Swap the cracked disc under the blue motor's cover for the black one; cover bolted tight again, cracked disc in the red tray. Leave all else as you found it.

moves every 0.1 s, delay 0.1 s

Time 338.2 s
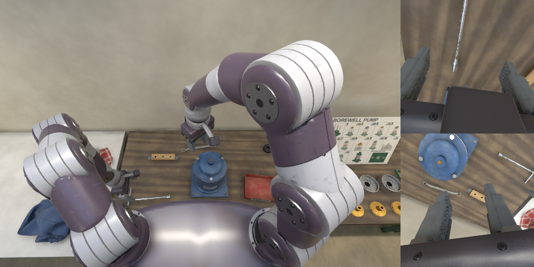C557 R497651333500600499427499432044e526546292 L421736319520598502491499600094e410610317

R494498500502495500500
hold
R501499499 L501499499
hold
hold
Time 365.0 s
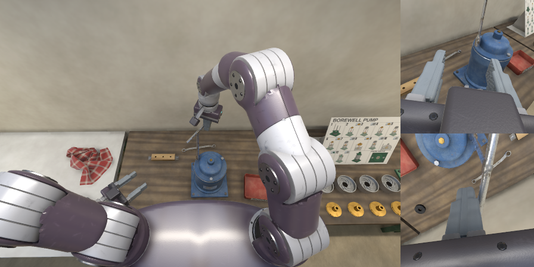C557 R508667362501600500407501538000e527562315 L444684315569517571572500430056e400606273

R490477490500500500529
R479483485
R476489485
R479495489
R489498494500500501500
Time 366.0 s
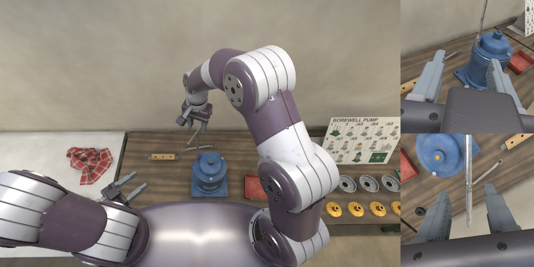C557 R498658356500600500407500538044e523557308 L444684315569517571572500430056e399606273

R500498498
hold
hold
hold
R501501498500503499500
R500504498499506499500
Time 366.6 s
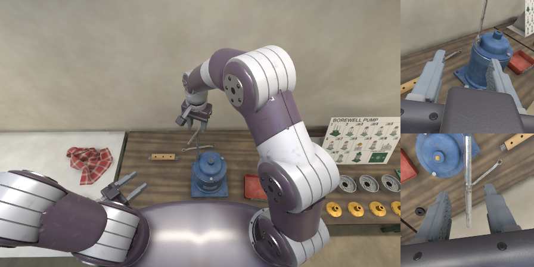C557 R498658355500600500407500538044e523557308 L444684315569517571572500430056e400606274

R498506497498509498500
R498508497498511498500
R499511498498510498500
R500514498499507499500
R501517497
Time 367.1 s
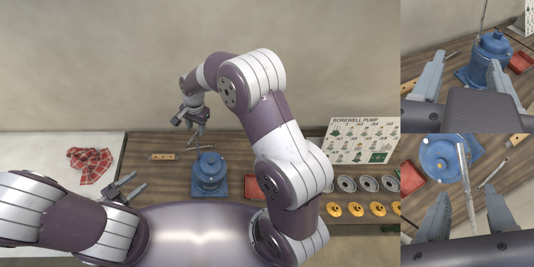C557 R497663355504600496415505553044e520561311 L444684315569517571572500430056e400606273

R502516498500501500500
R502509498
hold
R501499499
hold
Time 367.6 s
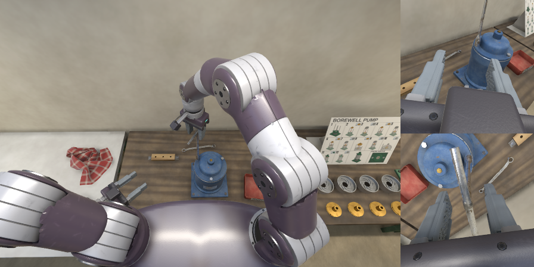C557 R497668354504600496416506554044e519563312 L444684315569517571572500430056e400606273

hold
hold
hold
R502499499
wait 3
R501500499500500500460
R501500499500500500460
R501499499500500500460
hold
hold
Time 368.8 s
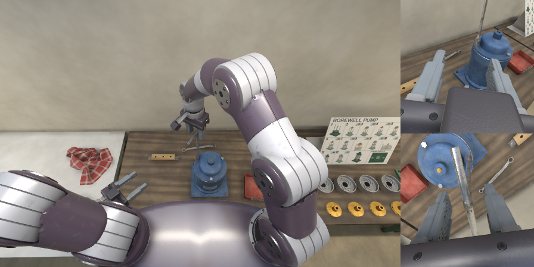C557 R497668354504600496416506554033e519563313 L444684315569517571572500430056e400606273

R501499499500500500482
hold
hold
R504499496502500501500
R507499492504500503500
R508499491503489504500
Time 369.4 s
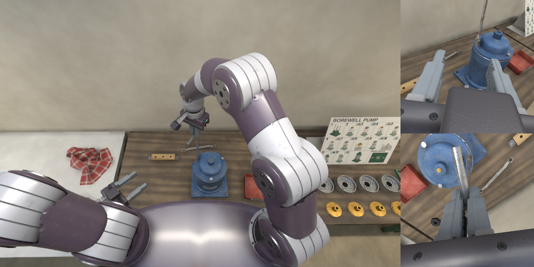C557 R497668354503600498416503554009e521561311 L444684314569517571572500430056e400606273

R505499494501469502500
R503499498500454500500
R501499499499448499500
R501499499499448499500
R501499498500448499500
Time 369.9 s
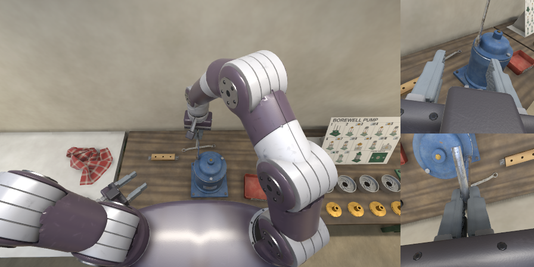C557 R499668352500600500400500490009e522560310 L444684314569517571572500430056e400606273

R502499498500448500500
R502499498500448500500
R502499499499448499500
R502499499499448499500
R501499499500448499500
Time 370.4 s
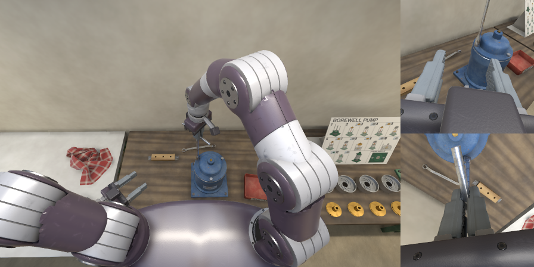C557 R499668352500600500450500414009e522560310 L444684315569517571572500430056e400606274

R501499499500448499500
R501499498500447499500
R502499498500447500500
R502499498500448500500
R502499499500448500500
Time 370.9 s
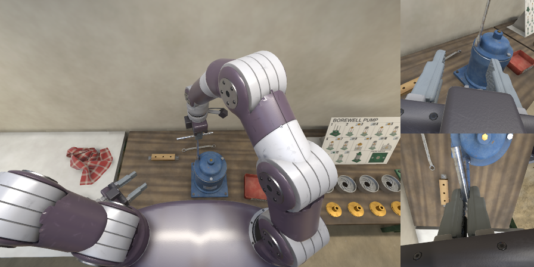C557 R499668352500600500541500409009e522560310 L444684315569517571572500430056e400606273

R501499499500448500500
R501499499500448500500
R501499499500459500500
R501499498500480500500
R501499498500495500500
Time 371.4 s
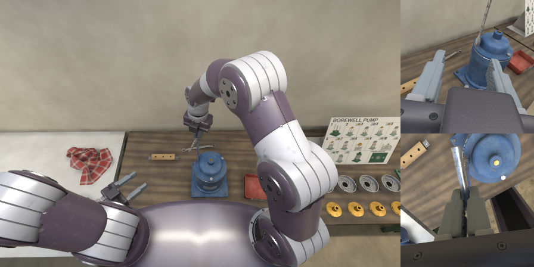C557 R499668352500600500595500469009e522560310 L444684314569517571572500430056e400606273

hold
hold
R502499499500500500500
R502498499
R502493499
R501486499
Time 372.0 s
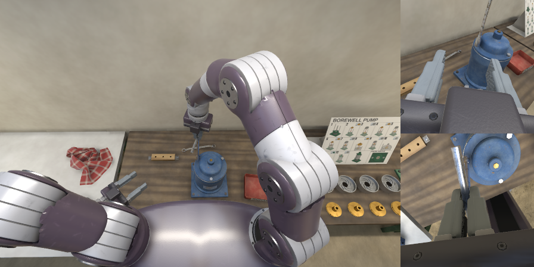C557 R499668352500600500596500470009e522560309 L444684314569517571572500430056e400606273

R501481498500502500500
R502479497501505501500
R503478495501510501500
R504478491502515501500
R506484484502518501500
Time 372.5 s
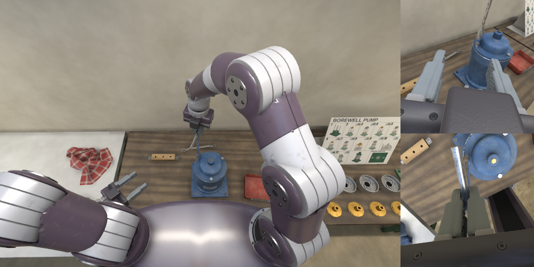C557 R499660351499600501593501463009e524555305 L444684314569517571572500430056e400606273

R507492477502519501500
R508497474502519501500
R507498473502519501500
R507498473502519501500
R507499473502519500500
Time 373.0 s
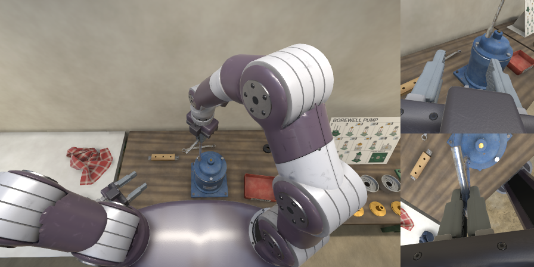C557 R502655340498600507573506432009e529547293 L444684315569517570571500430056e400606274

R506499474502519500500
R506499475502520501500
R506499477502520501500
R506499479502520500500
R506499482502519500500
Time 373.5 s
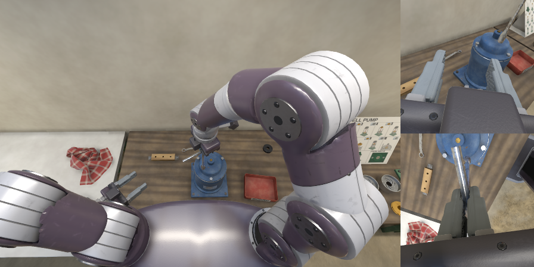C557 R505655327501599512544510411009e531544284 L444684315569517570571500430056e400606274

R505499486502519500500
R505500489502520499500
R505501492502520499500
R505501495502519499500
R506500496502519499500
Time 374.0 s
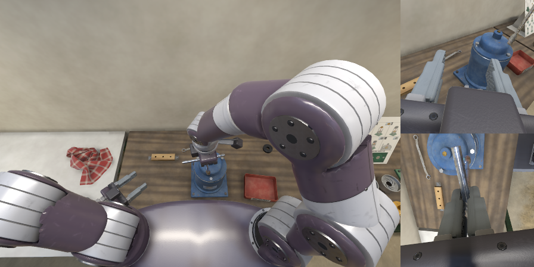C557 R507656321507599514514513402009e531544281 L444684315569517571572500430056e399606274

R505500497502520499500
R505500497502520499500
R506501497502519499500
R505501498503519499500
R504501499503519499500
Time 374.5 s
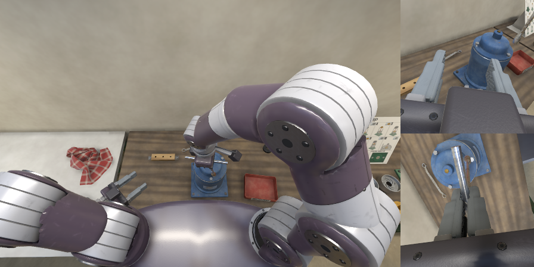C557 R509657319515598514476517404009e530545281 L444684315569517571572500430056e400606274

R502502500502518499500
R500504501501514499500
R498504502501510499500
R499502501501506500500
hold
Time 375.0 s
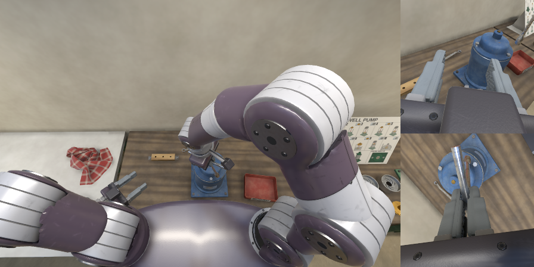C557 R509659320521597512453521414009e526547283 L444684315569517571572500430056e400606274

hold
hold
R493499498
R484501498499500499500
R480506499
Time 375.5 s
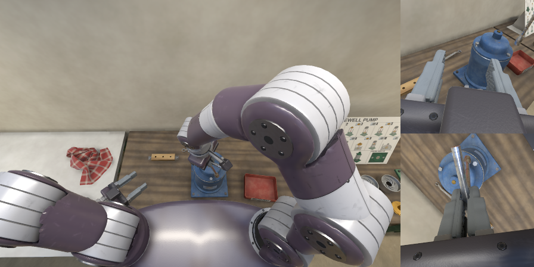C557 R507659320521597512452521415009e524548284 L444684315569517571572500430056e399606274

R484510499
R491514499
R498516499
R502513499
R503508499
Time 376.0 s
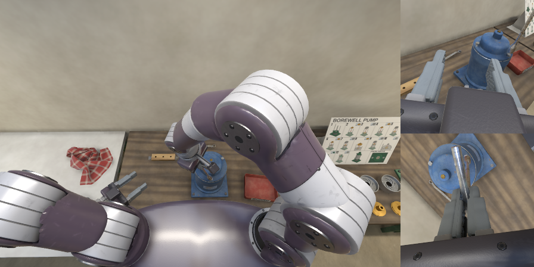C557 R501666319522597511452521415009e518553287 L445684315569517571572500430056e400606274

R501504500
R501504500
hold
R501501499
R502501499
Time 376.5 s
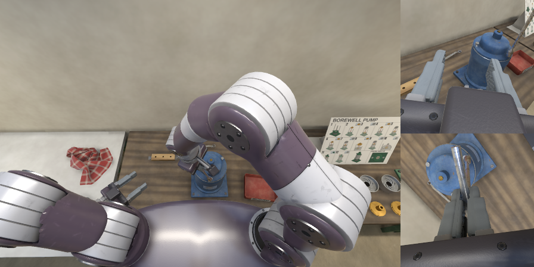C557 R501668320522597512452521415009e517554288 L444684315569517571572500430056e400606274

hold
hold
R502499500
R503498500
R505497502
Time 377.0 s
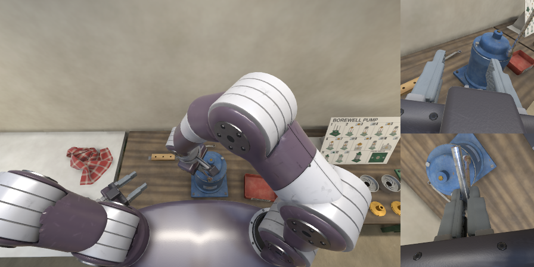C557 R501668320521597512452521415009e517554288 L444684315569517571572500430056e400606274

R506498502
R507498502
R506498502
R505498501501503500500
R504499501501505500500
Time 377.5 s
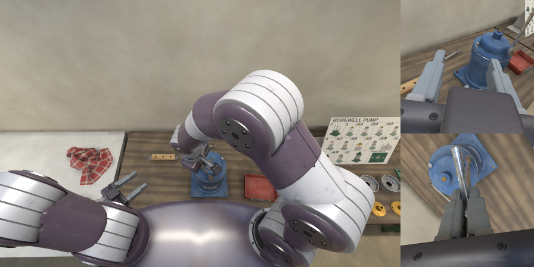C557 R503668321521597511452520415009e519553289 L444684315569517571572500430056e400606274

R507498503498498502500
R512497506495491504500
R516497508495497506500
R517497509496506508500
R516498508496504507500
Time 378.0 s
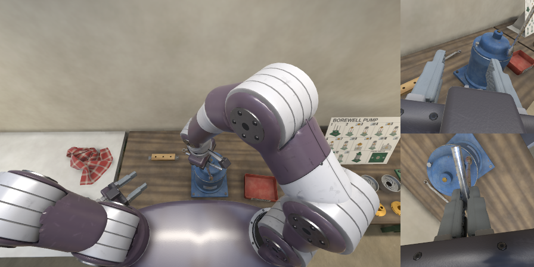C557 R508667324512599506452511413009e526551291 L444684315569517571572500430056e400606274

R514499507497497506500
R509500504498497504500
R506501502498500503500
R504501501499501503500
R503501501499501503500
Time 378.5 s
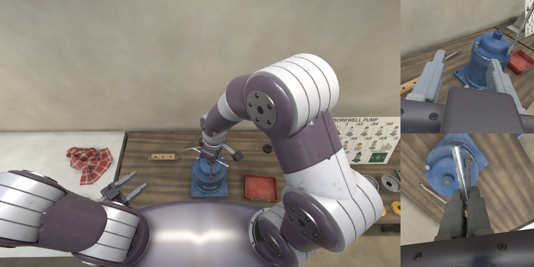C557 R513667326503600500451502413009e530551294 L444684315569517571572500430056e399606274

R502501500
R502500500500498501500
R501499499500486501500
R501498499500476501500
R501499499500481501500
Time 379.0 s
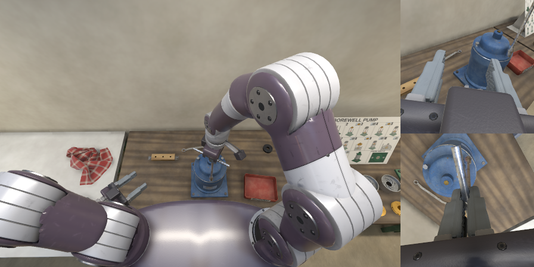C557 R513668327501600499461500408009e530551295 L444684315569517571572500430056e399606274

hold
hold
hold
hold
R501499499500477501500
R501499499500453501500
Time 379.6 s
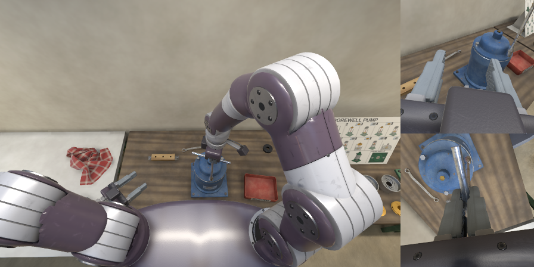C557 R513668327500600499475500403009e530551295 L444684315569517571572500430056e399606274

R500499499500443501500
R500499499500447501500
R501499499500466501500
R501499499500487501500
hold
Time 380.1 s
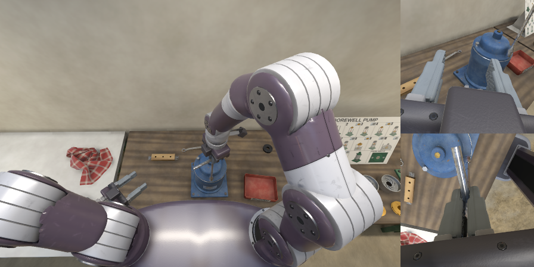C557 R513668327500600500553500415009e530551295 L444684315569517571572500430056e399606274

hold
hold
R501499499500500500513
hold
hold
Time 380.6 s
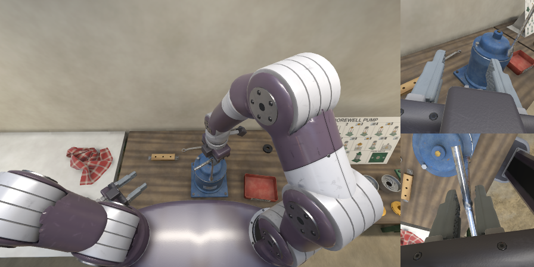C557 R513668327500600500553500415022e530551295 L444684315569517571572500430056e399606274

hold
R501498500
R501488500
R500477500500501500500
R491478504501508500500
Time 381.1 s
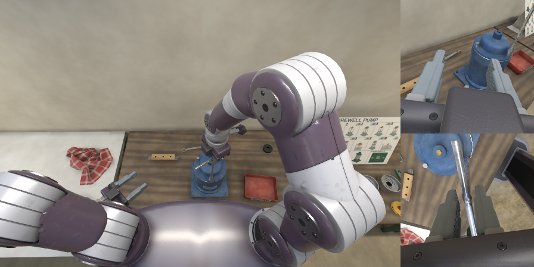C557 R513663327500600500553500415022e532549292 L444684315569517571572500430056e400606273

R480486508500515500500
R472497511500518500500
R471505513500518501500
R482514509500518501500
R494518503500517501500
